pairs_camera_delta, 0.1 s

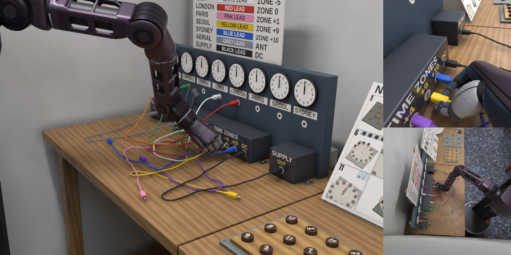R 79 55 1339, 46 55 70, 58 40 -70, 2, tips 15 29 105, 13 50 105, 6 37 55, -8 35 49, -18 34 44. Base. Camera 492, 0 -95 -31

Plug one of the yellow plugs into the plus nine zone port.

position x=+3 y=-1 z=+2 rotation rx=+0.0 ry=+0.1 rz=+0.0 grip=-2 thumb thumb_x=+0 thumb_y=+6 thumb_z=-1 index index_x=+1 index_y=-7 index_z=-2 middle middle_x=+0 middle_y=+0 middle_z=+0 little little_x=+0 little_y=+0 little_z=+0 | base forward=+0 left=+0 turn_left=+0.0
